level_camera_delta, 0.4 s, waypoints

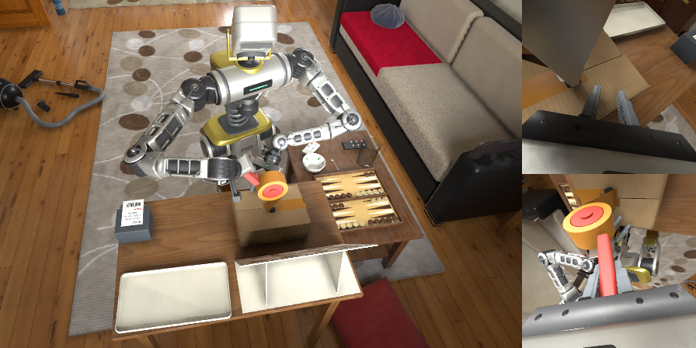R -11 890 769, 34 72 60, -83 54 -17, 22. L 31 1095 844, -38 66 -65, -86 0 50, 30. Base. Camera 1215, 3 76 65, 100 -4 0

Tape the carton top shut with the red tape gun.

R384532477506500475490 L501510500503499498500 B500500500
